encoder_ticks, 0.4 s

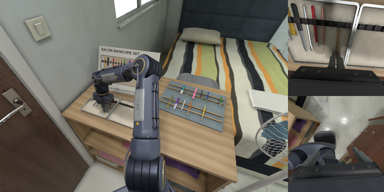R joints 24 -25 26 104 -9 98 -2, 240 -259 322, 0 0 -100, 0 -100 0, 110. L joints 57 38 -63 82 35 65 -75, -11 661 20, -11 -12 -99, 72 -70 0, 4. Torso joints 443. Base. Head 67 44. Camera 2 77 660, 28 66 -70, 92 -39 0
2326,1766,2347,3235,1941,3163,2030,110,2701,2483,1332,2986,2451,2790,1199,4,443,0,0,2048,2813,2552

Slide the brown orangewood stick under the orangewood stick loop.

2326,1766,2347,3235,1941,3163,2030,110,2701,2505,1341,2933,2453,2818,1237,0,443,0,0,2048,2813,2552
